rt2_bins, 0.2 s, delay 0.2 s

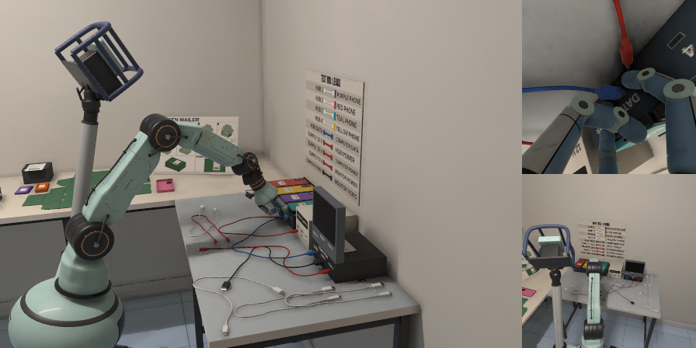R 624 175 25, 51 -3 -86, 86 10 51, 38, tips 0 28 101, 23 11 144, -25 11 147. Base. Camera 171 -1407 710, 22 93 -30, 97 -24 -2

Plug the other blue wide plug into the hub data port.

0 117 128 128 135 138 122 186 128 128 128 128 129 129 135 126 129 128 128 128
